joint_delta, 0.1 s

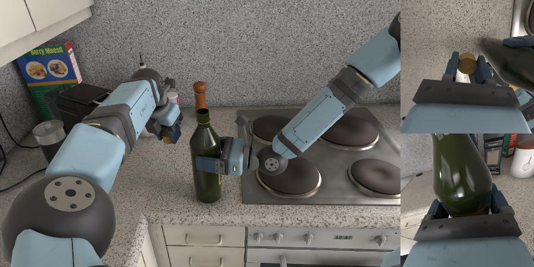R joints -67 142 31 110 127 52 159, 661 -210 152, 82 57 0, 57 -82 0, 77. L joints 100 -15 -113 34 -56 69 156, 754 -164 190, 10 -27 -96, -93 -38 1, 34. Torso joints 329. Camera 206 157 613, 65 -51 -56, -65 -76 -7

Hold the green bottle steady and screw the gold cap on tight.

R499501501499500500500490 L533507526505513528475490
